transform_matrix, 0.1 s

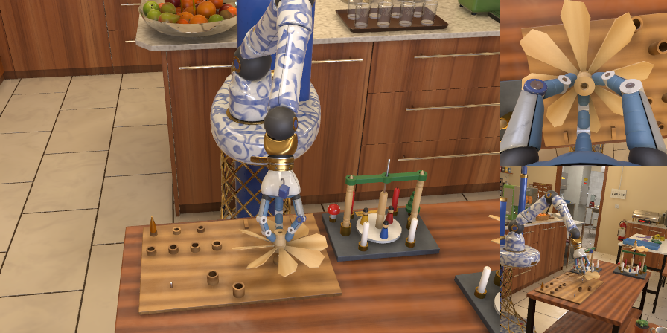R 611 107 90, 41 4 -91, -36 -91 -20, 22, tips 0 -19 146, 18 11 146, -15 9 146. Base. Camera 1608 121 901, -84 -7 -53, -8 100 0
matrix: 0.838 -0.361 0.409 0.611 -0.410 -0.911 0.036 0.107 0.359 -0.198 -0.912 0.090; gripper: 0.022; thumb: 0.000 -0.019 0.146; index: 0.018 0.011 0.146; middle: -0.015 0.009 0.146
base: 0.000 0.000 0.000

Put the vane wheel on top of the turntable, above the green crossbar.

matrix: 0.859 -0.313 0.406 0.606 -0.365 -0.929 0.057 0.114 0.359 -0.198 -0.912 0.132; gripper: 0.008; thumb: 0.000 -0.008 0.141; index: 0.004 0.003 0.139; middle: -0.003 0.001 0.139
